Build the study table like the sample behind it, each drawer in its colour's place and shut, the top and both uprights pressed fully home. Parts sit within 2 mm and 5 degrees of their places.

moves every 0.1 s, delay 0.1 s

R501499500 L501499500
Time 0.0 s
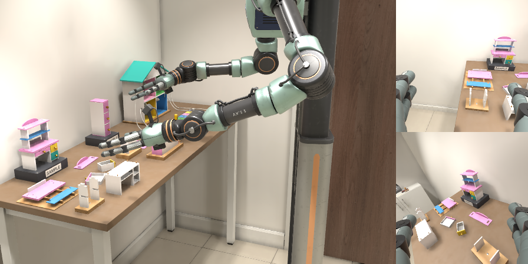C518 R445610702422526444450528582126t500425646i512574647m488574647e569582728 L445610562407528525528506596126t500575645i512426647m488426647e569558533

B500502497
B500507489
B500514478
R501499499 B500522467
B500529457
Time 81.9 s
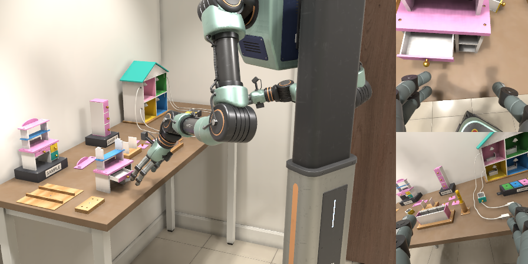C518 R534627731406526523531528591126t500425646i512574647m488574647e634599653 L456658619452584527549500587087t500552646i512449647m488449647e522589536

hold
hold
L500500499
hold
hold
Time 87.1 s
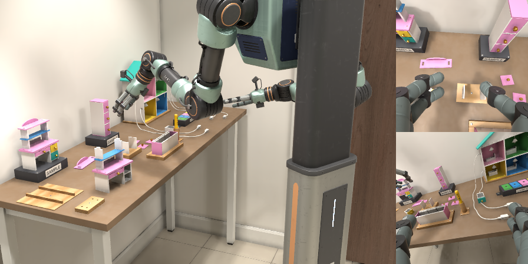C518 R535627732406526524531528591126t500425646i512574647m488574647e635599654 L429621688445580523538500592050t500534646i512467646m488467646e505595611

B516461500
B519453500
B522447501
B524442501
B526438500
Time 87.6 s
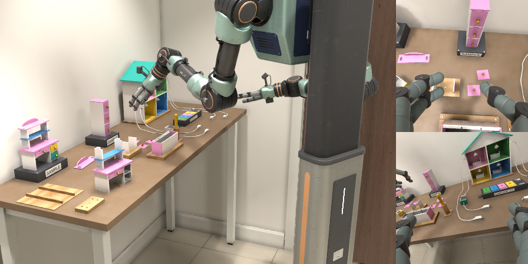C518 R548627754406526523530528591126t500425646i512574647m488574647e647599673 L443621709445580522538500592050t500534646i512467646m488467646e517595630

L501499499 B527435500
B527434500
B526438501
B525439500
B524442500
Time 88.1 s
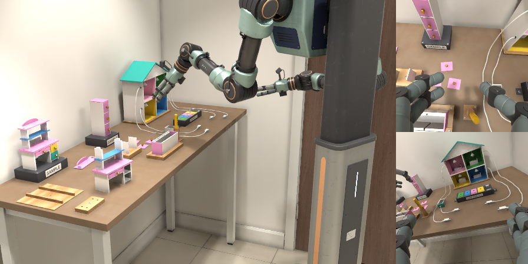C518 R568627784406526523530528591126t500425646i512574647m488574647e666599703 L463621740444580522538501593050t500534646i512467646m488467646e537595660

B521449500
B518456501
B514466500
B511474500
B507484500
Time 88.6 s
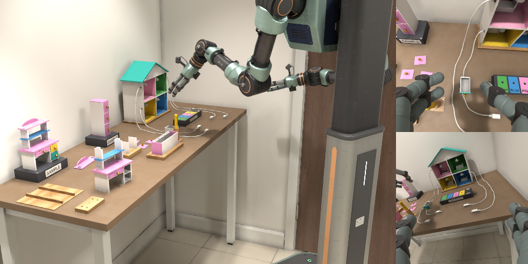C518 R582627806406526523530528591126t500425646i512574647m488574647e681599726 L477621761444580522538501593050t500534646i512467646m488467646e552595683

hold
hold
hold
hold
hold
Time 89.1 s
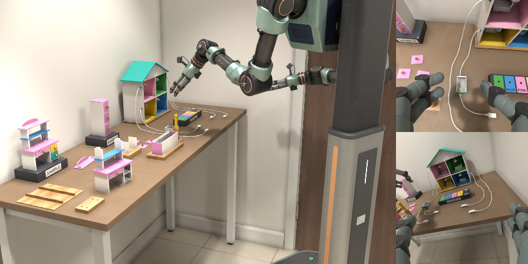C518 R583627807406526523530528591126t500425646i512574647m488574647e683599729 L478621762444580522538500593050t500534646i512467646m488467646e554595686

hold
hold
hold
hold
L502512509502500501500
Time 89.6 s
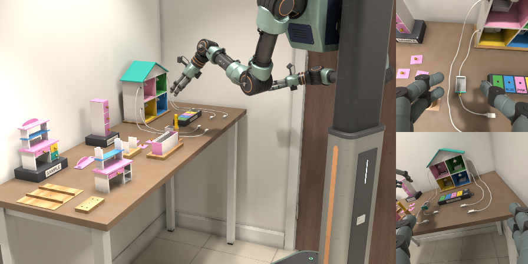C518 R583627808406526523530528591126t500425646i512574647m488574647e683599730 L478621763444580522538501593050t500534646i512467646m488467646e554595687

L503525520504499501500
L504534525507498498500
L504536523509498495500
L502535510507498492500
L499531494504499492500
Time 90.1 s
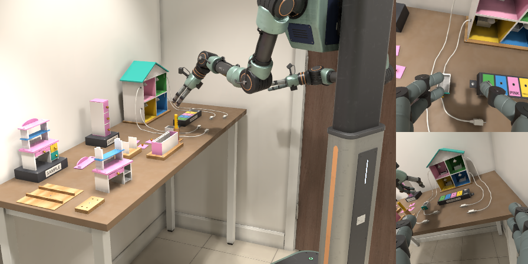C518 R583627808406526523530528591126t500425646i512574647m488574647e683599730 L480636773447580529535490593050t500534646i512467646m488467646e554594689

L497532480498501498500
L497534475493502505500
L498528479492502507500
L499521485494502506500
L499509492497501503500
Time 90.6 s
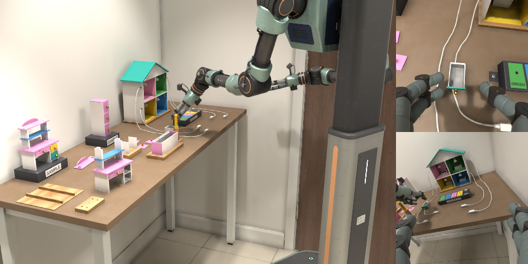C518 R583627807406526523530528591126t500425646i512574647m488574647e683599730 L478652764446581524537497593050t500534646i512467646m488467646e553596684

L500503496
hold
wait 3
L500498499
hold
hold
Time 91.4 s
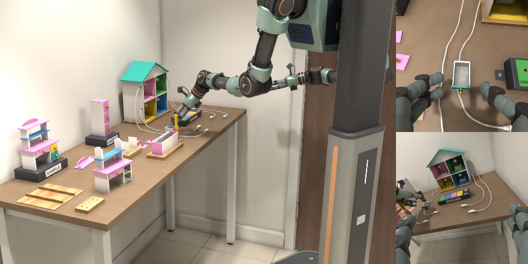C518 R583627808406526523530528591126t500425646i512574647m488574647e683599730 L478654763445580523537499593050t500534646i512467646m488467646e553596684

hold
L498509500
L496518501499500500500
L495523501
L495521502
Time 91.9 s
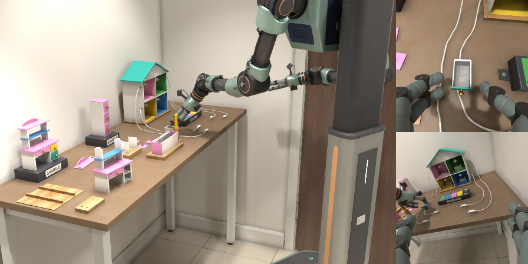C518 R583627807406526523530528591126t500425646i512574647m488574647e683599730 L477658764445580522537500593050t500534646i512467646m488467646e552595685

L496517501
L497511500
L499506499
hold
hold
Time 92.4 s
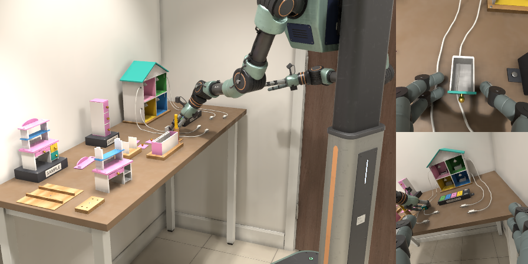C518 R583627807406526523530528591126t500425646i512574647m488574647e683599730 L475665764445580522537501593050t500534646i512467646m488467646e548593688

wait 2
Lt500496500i500504500m500504500
Lt500495500i500505500
Lt500495500m500505500
Lt500495500i500505500m500505500
Lt500495500i500505500
Lt500494500i500505500m500505500
